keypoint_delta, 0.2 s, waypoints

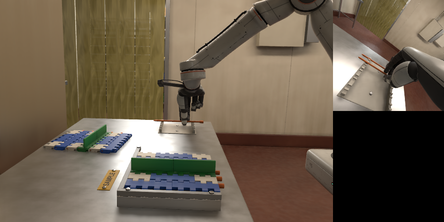R 81 280 1265, 2 97 24, 5 -24 97, 3, tips 21 54 176, 30 78 175, 8 79 176, -14 57 94, -31 56 84. Base. Camera 315, 0 19 98, 100 -2 0

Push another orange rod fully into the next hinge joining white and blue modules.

R504482486501500505500502496t500504499i500499500m500500500r500500500l500500500 B500500500
